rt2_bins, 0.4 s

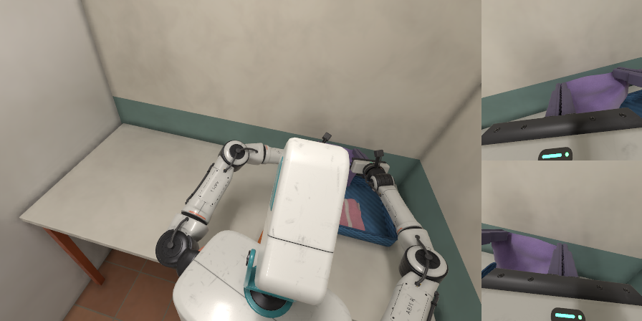R 845 -46 220, 85 43 -29, 45 -89 0, 2. L 790 107 222, 92 14 -38, 15 -99 0, 2. Base. Camera -123 -18 887, 63 36 -69, 55 -83 7

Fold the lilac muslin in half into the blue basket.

0 112 122 111 123 138 128 251 111 122 111 126 141 129 255 128 128 128
